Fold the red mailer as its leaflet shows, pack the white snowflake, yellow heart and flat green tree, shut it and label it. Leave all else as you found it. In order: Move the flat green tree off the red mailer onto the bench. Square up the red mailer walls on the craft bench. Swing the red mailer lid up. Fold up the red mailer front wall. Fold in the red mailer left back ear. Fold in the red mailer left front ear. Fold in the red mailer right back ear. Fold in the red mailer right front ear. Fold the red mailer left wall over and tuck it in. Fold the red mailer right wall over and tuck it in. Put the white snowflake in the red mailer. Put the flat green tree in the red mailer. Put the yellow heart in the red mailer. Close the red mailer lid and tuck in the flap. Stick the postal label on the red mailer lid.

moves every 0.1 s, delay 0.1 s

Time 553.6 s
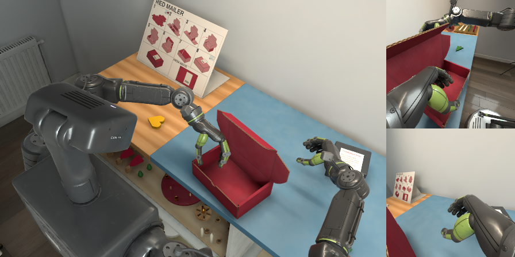C546 R589721435445565552551477583045t515517625i521577626m504577625r487577622l472579609e563700326 L514728430492580441400495507046t515484624i521422625m504423625r488422621l472420609e419688473

L509502483491484502500e500500500
L509503481491485502500e505501499
L510503481491485502500
L510503481491485501500
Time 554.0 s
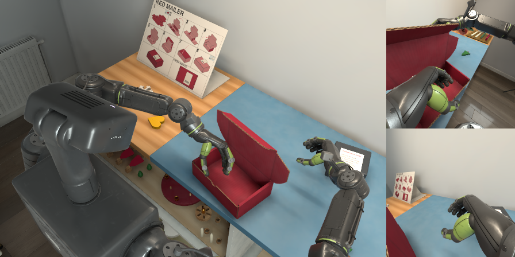C546 R589721435445565552551477583045t515517625i521577626m504577625r487577622l472579609e563700326 L519729422505571430402491484046t515484624i521422625m504423625r488422621l472420609e419687473

L509502482491486501500
L504500488494491501500
hold
L499499499
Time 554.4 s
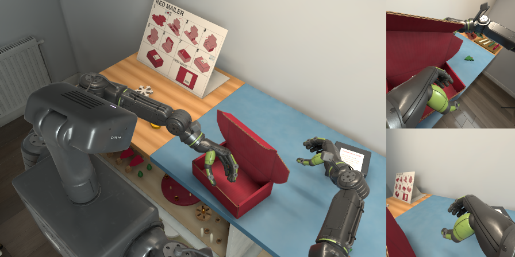C546 R589721435445565552551477583045t515517625i521577626m504577625r487577622l472579609e563700326 L523730415516564425406487469046t515484624i521422625m504423625r488422621l472420609e422687473

hold
L499501500499500500500t500495500i500505500m500505500r500505500l500506500
L499511501496500498500
L499522502494499496500t500495500i500505500m500505500r500505500l500506500
